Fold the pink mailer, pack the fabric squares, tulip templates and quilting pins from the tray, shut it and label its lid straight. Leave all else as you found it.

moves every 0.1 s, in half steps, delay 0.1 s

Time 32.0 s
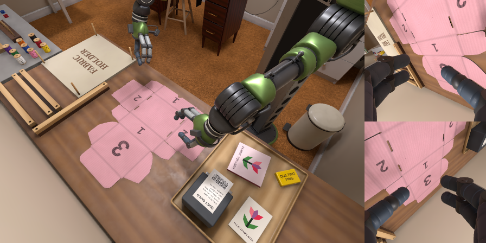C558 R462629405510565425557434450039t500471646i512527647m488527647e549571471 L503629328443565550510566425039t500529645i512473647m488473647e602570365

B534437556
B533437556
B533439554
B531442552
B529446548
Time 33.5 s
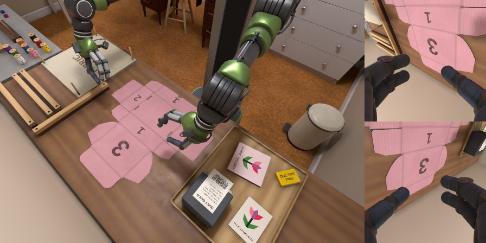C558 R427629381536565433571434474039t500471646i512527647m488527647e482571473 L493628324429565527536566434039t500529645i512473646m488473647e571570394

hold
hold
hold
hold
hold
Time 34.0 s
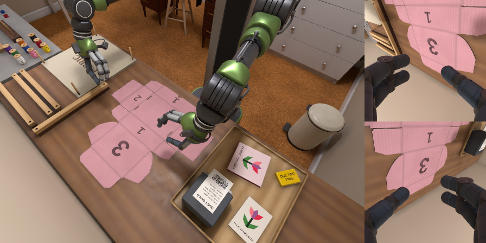C558 R427629381536565433571434473039t500471646i512527647m488527647e482571473 L492629324429566527536566434039t500529645i512473646m488473647e571570394

hold
hold
hold
hold
R501504502 L501504502
R501516502e497516497 L501516502e498516496
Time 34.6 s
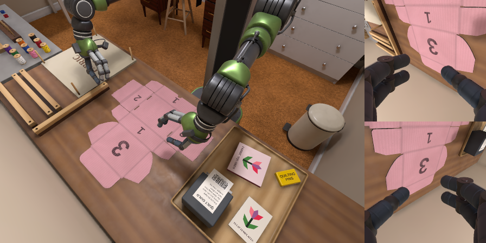C558 R427629381536565433571434473039t500471646i512527647m488527647e482571473 L493629324429565527536566434039t500529645i512473646m488473647e571570394

R503534501e497534497 L501534502e498534496
R503552501e497550497 L501552502e498550496
R501564502e497556497 L501564502e498556496
R501566502e497556497 L501566502e498556496
R501562502e497556497 L501562502e498556496
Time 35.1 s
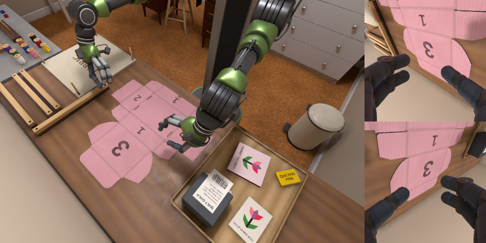C558 R427636381536565433571434473039t500471646i512527647m488527647e482577473 L493636324429565527536566434039t500529645i512473646m488473647e570576394

R501558502e497556497 L503558501e498556496
R502554504e497556497 L503554501e498556496
R502554504e497556497 L503554501e498556496
R501552502e499556498 L501552502e499556498
R501542502e499556498 L501542502e499556498
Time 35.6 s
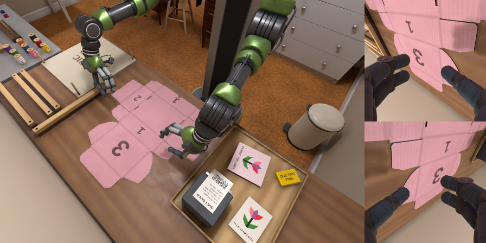C558 R427648381536565433571434474039t500471646i512527647m488527647e481589473 L493648323429565527536566434039t500529645i512473646m488473647e570588394

R501526502e499540498 L501526502e499540498
hold
hold
R503500501
hold
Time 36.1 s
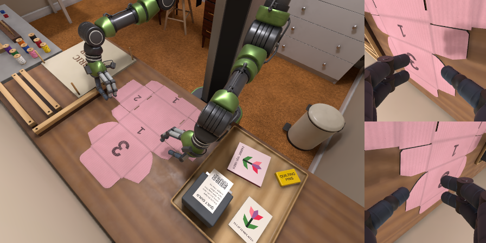C558 R427654381536565433571434473039t500471646i512527647m488527647e482596473 L493653323429565527536566434039t500529645i512473646m488473647e571595394

hold
hold
R507514497508504507500t500505500i500495500m500495500 L510514498492494493500t500493500i500505500m500505500
R515530493514506516500 L520530495486490484500t500490500
R518544492515506518500t500505500i500495500m500495500 L526544495485488482500t500496500i500505500m500505500
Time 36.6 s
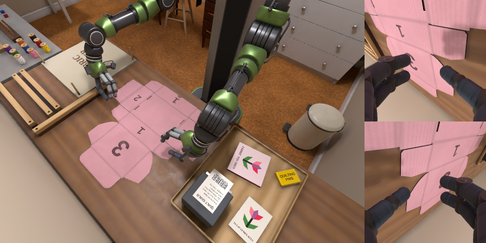C558 R427655380534567434571436472034t500473646i512525647m488525647e482596473 L493655323430567525538564433033t500525645i512475647m488475647e571595394

R516550493510504513500t500505500i500495500m500495500 L524550494488492488500t500496500i500505500m500505500
R511554495504502505500t500505500i500495500m500495500 L516556497496496495500i500505500m500505500
R507554497499498498500t500506498i500495499m500495499 L508554499501500502500t500495499i500503499m500503499
R504540498496498495500t500502500i500498500m500498500 L503540501t500499500i500502500m500502500
R504522498497498497500t500506499i500496499m500496499 L498522505503502503500t500495499i500504499m500504499
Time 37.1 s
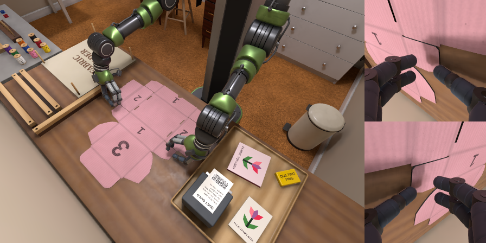C558 R430665379529572437574442468019t500481645i512518646m488518646e483596472 L497665322433572519544558432020t500518645i512481646m488481646e571596396

R512506492t500498500i500501500m500501500 L492508510t500501501i500501501m500501501
R519500489t500498501i500501500m500501500 L486502517t500502501
R519498489t500496502 L485498516t500504501
R515498495t500497502 L490498516
R521502512 L498500529t500501501
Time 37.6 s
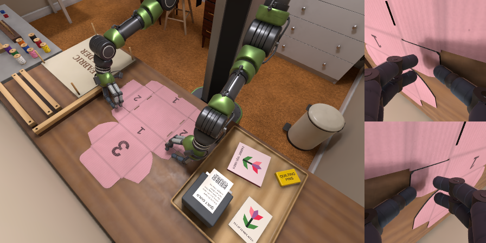C558 R431666378529572437574441468021t500480646i512518646m488518646e483596471 L495666323433571519543559432021t500520645i512482647m488482647e570595395

R526504532t500501500 L510502546
R535504552t500503500 L520504563
R540504563 L527504574t500496500
R541504567t500503500 L528504577
R539504566t500504499 L527504578t500494500
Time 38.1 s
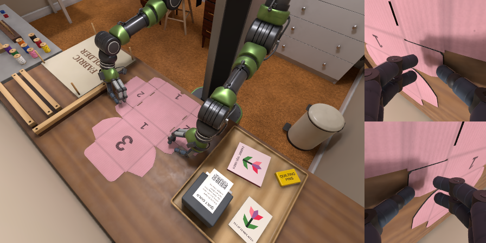C558 R435665385529572437575442468023t500478646i512518646m488518646e488598477 L499665331433572519543558431023t500523646i512482647m488482647e574598402

R538504564t500505499 L526506576t500494499
R537504562t500506499 L525506574t500493499
R537504562 L527506574t500492498
R538504564t500507499 L528506575t500492498
R540504563 L528504575t500491498
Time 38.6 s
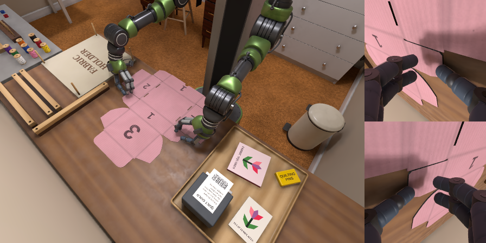C558 R441665398529572437575442468023t500478646i512518646m488518646e497601487 L504665344433572519544558431023t500522646i512482647m488482647e582601414

R539502561t500508498 L524502573t500491498
R531488543t500509498 L517488556
R523474522 L506474537t500490498
R520458500t500510497 L491456524t500490497
R522448486t500511497 L481448522t500488497
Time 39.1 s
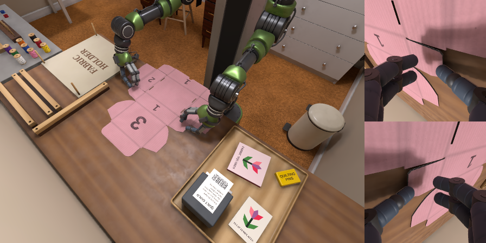C558 R446663408529572437575442468023t500477647i512518646m488518646e505601495 L509663354433572519544558432023t500522647i512482647m488482647e589601424

R532446474 L469446529t500488496
R542450468t500512496 L458450539t500487496
R552460459t500512497 L449460547
R555470456 L445470549
R558480454t500502500 L448482550t500499501
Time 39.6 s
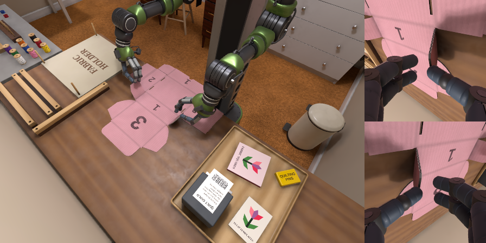C558 R451653403529572437575442468011t500489643i512518646m488518646e506601496 L503653359433572519543559432010t500510642i512482647m488482647e590601425

R559490456t500497501 L448490550501500502500t500503502
R555506457t500495502 L449506547t500505502
R553524461t500494502 L452522544t500506502
R545540464t500494502 L456538540t500507502
R538550467t500495501 L463550534t500506502
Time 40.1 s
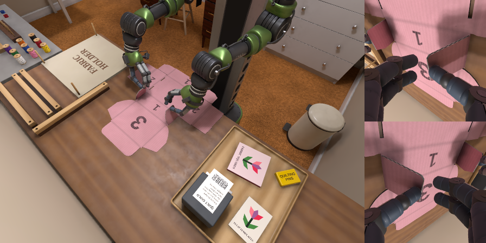C558 R462654394530571437574441468015t500486644i512518646m488518646e505601496 L493654368433571520543559432014t500514644i512482647m488482647e589601424

R532558474t500495501 L470558527t500505501
R525560482t500496501 L477560521t500504501
R517544490 L487546515t500503500
R505520498 L497520508
R490474511t500498501 L514474492t500502500
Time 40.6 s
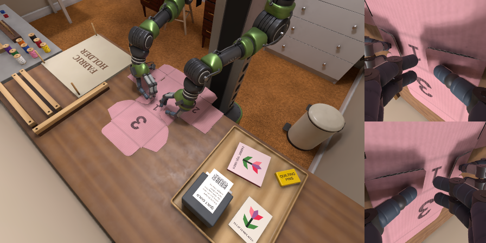C558 R467664389530571437574441469019t500482645i512518646m488518646e504601495 L487664372433571520543559432019t500519645i512482647m488482647e587601423

R472440526 L533440476
R446422546 L556422453
R430428564 L574430440
R427452581502502499500t500501499 L588452438t500499500
R439472593505504498500 L595472444499496498500t500498500
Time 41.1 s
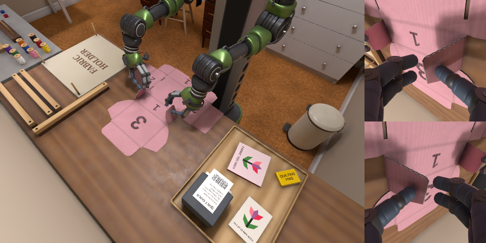C558 R459653397530571437574441469021t500479646i512518646m488518646e505601496 L496653365433571520543559432022t500521646i512482647m488482647e589601424

R472484607511508495500 L597484467498492496500
R505488618519512494500t500501500 L597488491496488495500
R531488626523514492500 L597490511496484495500
R543488628525516491500 L597488520495484494500
R543490628525516491500 L596490522497482493500
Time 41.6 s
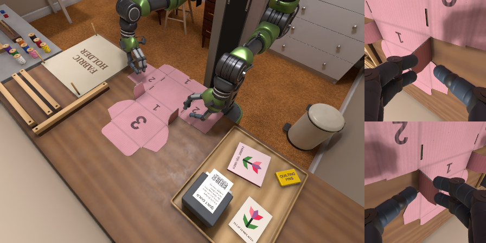C558 R456650418529576442569441458020t500481645i512518646m488518646e512601503 L515650360433573514549557434020t500519646i512482647m488482647e595601432

R533496621523516492500 L596496522500482491500
R508508606519518494500 L599510521507480486500
R483522589516520497500 L604522521515480480500
R460536575511522500500 L608536519523478474500
R447542563510522502500 L605540518527478472500
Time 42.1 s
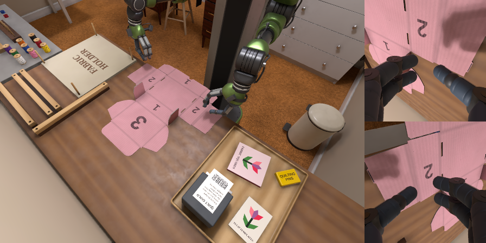C558 R459651440526582449561445442019t500481646i512518646m488518646e524598510 L534651365438578508562555443020t500519646i512482647m488482647e601598444

R458534543505516502500 L576532514521482478500
L544520511
R491508509 L518508505506496493500
hold
hold
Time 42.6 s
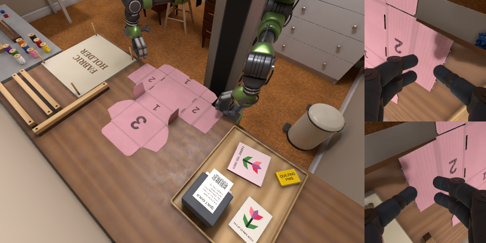C558 R452657447521584449556447436019t500481646i512518646m488518646e525598507 L546657367447584512572553455020t500519646i512482647m488482647e599598447

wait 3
R500500500
hold
hold
R500520500 L502520499
R500540500498502501500 L501540497498500501500
R500556500 L500556496
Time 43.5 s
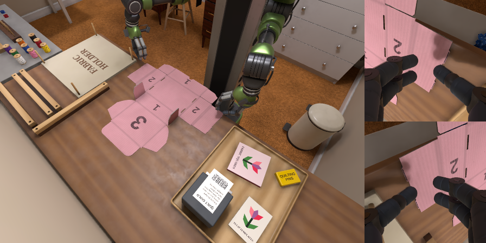C558 R452658447521584449556447436019t500481646i512518646m488518646e525598507 L547658367447584512573553456020t500519646i512482647m488482647e599598446

R501560502 L500560496498502501500
R503544501 L498544496
R504526498 L496526502
R512508492 L491508509
R518504487 L483502516
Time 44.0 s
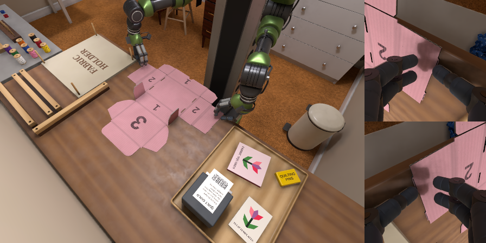C558 R452667447520583449556447436018t500483645i512518646m488518646e525598506 L546667366447584512572552454018t500517645i512482647m488482647e598598445

R518500487t500497501 L485500516
R515498489 L488498512501500502500t500502501
R514488492497500497500 L492488510502500505500
R513476494493498494500 L492476510506500508500t500497500
R515462493489498490500t500505499 L490460511508502512500
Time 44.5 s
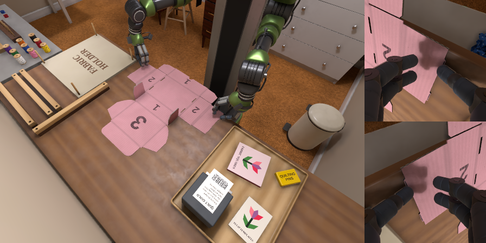C558 R454665445519584449556448436025t500475647i512518646m488518646e525598508 L544665367446584511572552454025t500525647i512482647m488482647e599598446

R516448491486498489500t500509498 L487448515509502516500t500491499
R526444484486498489500t500512498 L479444522509504516500t500489498
R537444475490496492500t500515497 L469444534t500485497
R547452463497492497500t500517496 L457452541502508504500t500482496
R555466457505486502500t500520496 L450464549499512494500t500479495
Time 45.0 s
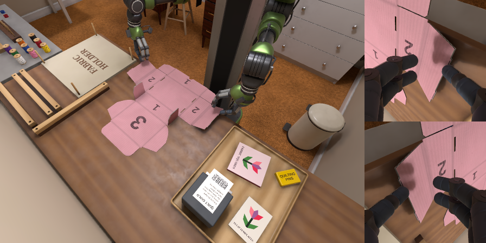C558 R456654443523580444555442440030t500471647i512518646m488518646e527598508 L542654369442580514568558454031t500530648i512482647m488482647e599598447

R556490455519484507500t500519496 L447490548496516482500t500479494
R544508460529484511500t500502500i500497501m500497501 L454508539493516470500t500496498i500505499m500505499
R529526472539484513500t500490502i500496500m500496500 L468526526493516459500t500508502i500506500m500506500
R518536481543486511500t500488503i500495500m500495500 L479536516494514457500t500512504m500506500
R510528489536488512500t500493502i500495500m500495500 L486528508494512463500i500505500m500505500
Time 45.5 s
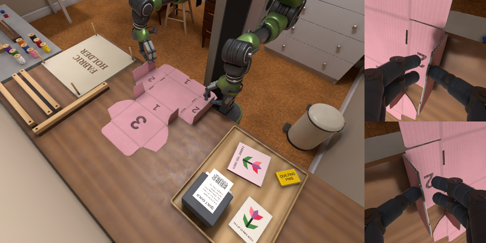C558 R465654437522589461565456437015t500483644i512516647m488516647e521598513 L534654377458589516572543445012t500516644i512487647m488487647e604598441

R506516495525490511500t500497501i500495500m500495500 L494514505493510475500i500506500m500506500
R505504498516490510500t500499500i500495500m500495500 L497504503493510484500i500506500m500506500
R504500500510492508500i500495500m500495500 L499500503492508488500i500506500m500506500
R504498500509492509500i500495500m500495500 L499498503491508491500t500495498i500503498m500502498
R502494495507492510500i500495500m500495500 L495494502490508492500t500488496i500506496m500506496
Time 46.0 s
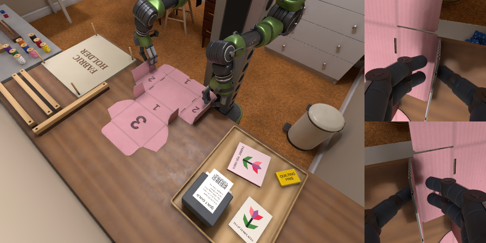C558 R465657436517596477572471436014t500477646i512508647m488508647e514599511 L533657377474596514574529439010t500522646i512494647m488495647e602600435

R496476477498494516500t500506498i500498498m500498498 L480478494484506498500t500482493i500510494m500510494
R492458458488498521500t500513496i500494496m500494496 L458458486477502508500t500484493i500509495m500510495
R487448438481500526500t500519493i500490494m500490494 L440448479472500515500t500487495i500509496m500509496
R488448424477500526500t500517493i500490495m500490495 L427448478471498518500
R488452411481500522500i500491496m500491496 L415452477476498515500m500510495
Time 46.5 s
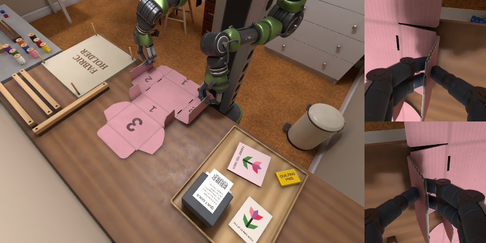C558 R464651429506596473576478439000t500485643i512502643m488502644e512600511 L527651375473596501572521434000t500513643i512498644m488498644e602600432

R490458401490500516500 L404458478483498510500t500487495i500509496
R494464391496500511500m500490495 L394464480488498503500m500511494
R501470392501500506500t500512496m500489495 L393470487493498499500
R505480419502500504500 L420478492
R501488458t500509497i500493497m500491496 L458488495t500491497i500508497m500510495
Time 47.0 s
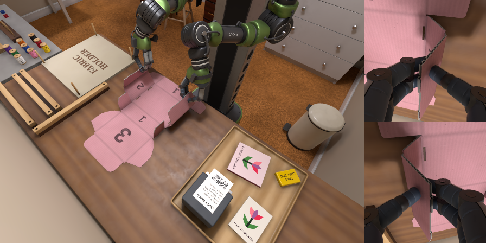C558 R462644409496595468578483440000t500486643i512502644m488503645e506601499 L508643370469595491572517433000t500513643i512498644m488496646e591601425

R482500504497500497500t500503499i500497499m500496498 L505498482502502505500t500497499i500503499m500504498
R461506535492498493500t500499500i500500499m500500499 L540506467507504510500t500501500i500499500m500500499
R444516552488496488500t500498500i500502499m500502499 L560516453510504513500t500502500i500498499m500498499
R438522557488494488500t500497500i500503500m500503500 L566522448510504513500t500503500i500497499m500497499
R437520555488494488500t500497500m500503500 L565520449510504513500t500504500i500496500m500496500
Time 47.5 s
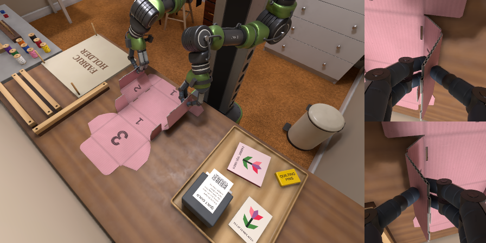C558 R456644410500594465578478442003t500484643i512504644m488505645e505601496 L510644365465594495570522432002t500515643i512496644m488495645e589601424

R443510552488496488500i500502500 L562510452511506515500
R454482549485496487500 L556482464510506517500
R475458551483494486500 L555458482509506520500
R506462561474490486500i500505501m500504500 L559462515508508527500t500501501i500493501m500493501
R535486572467488486500t500499501i500510502m500509501 L564486545509512533500t500501502i500491502m500492501
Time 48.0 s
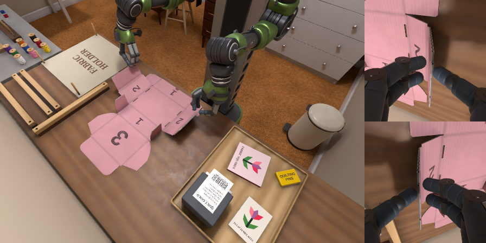C558 R447643420511589456578465448008t500481643i512506644m488507645e509601500 L521642357455589503564535432010t500518643i512492645m488491645e593601428

R555524567466488483500t500500502i500510502m500509501 L558524564512512536500t500499502m500493501
R558556551469490481500m500507501 L540556565516512535500t500499501i500495501
R554586526476490476500i500504501 L517588556519510528500m500498500
R545604506482490475500t500500501 L498604545521510521500i500498500
R530584498 L494584529517508512500t500501500m500499500
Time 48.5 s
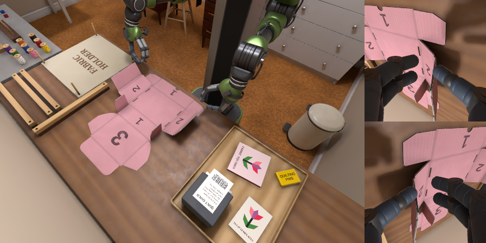C558 R457650430526576441575445463018t500481645i512517646m488517646e522598509 L529650369437576516549555432018t500518645i512483647m488483647e601598444

R515550495493496490500 L494550516510504507500
R506520499
hold
hold
hold
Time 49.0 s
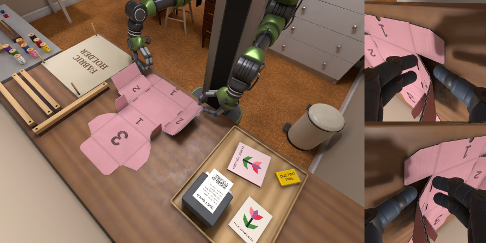C558 R460659429532572438572439467019t500481646i512517646m488517646e523598509 L528658371434572522544560434020t500519645i512482646m488482646e601598444

hold
hold
L500502500
hold
hold
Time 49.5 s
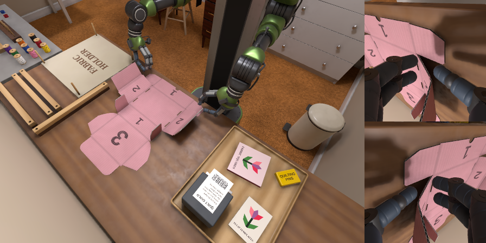C558 R460659429532572439572439467019t500481646i512517646m488517646e523598509 L528659371434572522544560434020t500519645i512482646m488482646e601598444

hold
R502514499 L499514503
R502532499 L497530503
R502546499502500499500 L496546506
R503548501 L494548507
R504536500 L494536507
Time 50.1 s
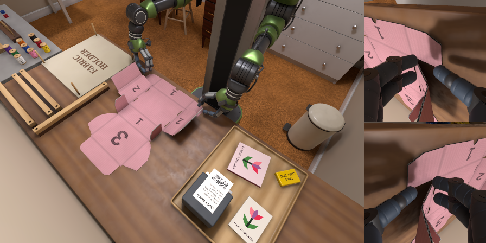C558 R460662429532572439572439467019t500481646i512517646m488517646e523598509 L528662372435572522544560434020t500519645i512482646m488482647e601598444

R506520499 L494520507
R512506492 L490506511
R520502486 L486502517t500502501
R518500487t500497501 L485500516t500502502
R515498489t500497501 L488496512t500502502
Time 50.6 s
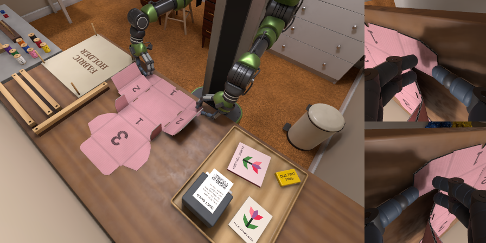C558 R461666428532573439572440467017t500483645i512517646m488517646e522599509 L526667373435573522545560433018t500517644i512482646m488482647e601598443

R511488491 L489488509
R509474491 L490474507
R510460489t500503500 L487460510
R518448485t500507499 L482448515t500494499
R529444478t500509498 L474444525t500491498
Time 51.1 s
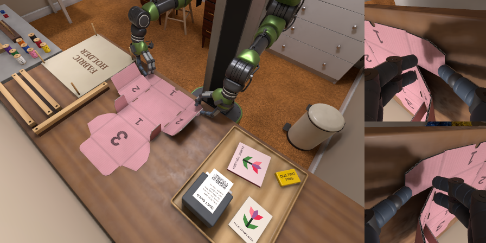C558 R462663427532573440573440466026t500474647i512517646m488517646e522598510 L525663374435573521545559433026t500526647i512482646m488482647e603598443

R540446471t500511498 L463446534t500489498
R551454462t500514497 L454454543t500486497
R558468454t500515497 L445466549t500485497
R560482453t500509498 L443482554t500491498
R559494451t500503500 L443494552t500498500
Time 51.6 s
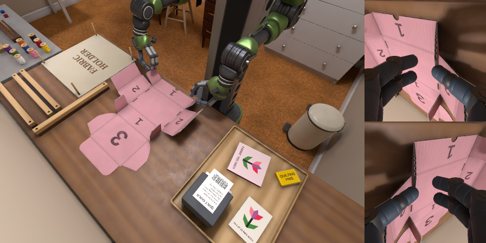C558 R468652422531573439573441466014t500486644i512517646m488517646e521598514 L519652379435573520545559433015t500514644i512482646m488482647e606598442

R555506456t500500501 L447508548t500501500
R554522458t500498501 L452522544t500503500
R547538463t500497501 L456538540t500504501
R540550467t500496500 L461550535t500504501
R531558473t500496501 L469558527t500504501
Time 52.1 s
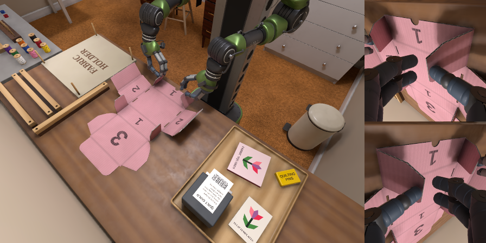C558 R479655413532573439572440466013t500486645i512517646m488517646e516598516 L508655389435573522545560434015t500514644i512482646m488482647e608598436

R524562480t500496501 L477562521t500504501
R517546490t500496501 L487546515
R507522497t500496501 L494522507t500503501
R492476510 L510476493
R478442523t500496501 L526444480t500504501
